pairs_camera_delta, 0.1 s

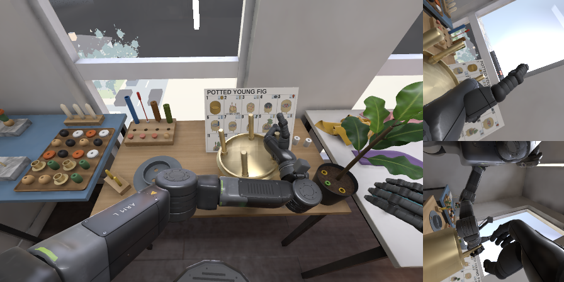R 362 128 386, -47 -28 83, -76 -35 -55, 39, tips 14 20 124, 21 74 125, 4 74 126, -12 74 121, -28 76 109. L 230 -56 549, 51 -78 37, 82 30 -49, 0, tips 112 -48 60, 22 -41 64, 6 -40 65, -4 -31 60, -26 -41 72. Base. Head 3 46. Camera 685, 0 -68 -74

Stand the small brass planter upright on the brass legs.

R: position x=+0 y=+0 z=+0 grip=+1 thumb thumb_x=+0 thumb_y=+0 thumb_z=+0 index index_x=-1 index_y=+0 index_z=+0 ring ring_x=+0 ring_y=+0 ring_z=+0 little little_x=+0 little_y=-1 little_z=+0 | L: position x=-7 y=-5 z=-1 rotation rx=-1.5 ry=+1.1 rz=-1.7 thumb thumb_x=+0 thumb_y=-1 thumb_z=+1 index index_x=+0 index_y=-5 index_z=+1 middle middle_x=-1 middle_y=-1 middle_z=-1 ring ring_x=+0 ring_y=+0 ring_z=-1 little little_x=+0 little_y=+0 little_z=+0 | base forward=+0 left=+0 turn_left=+0.0
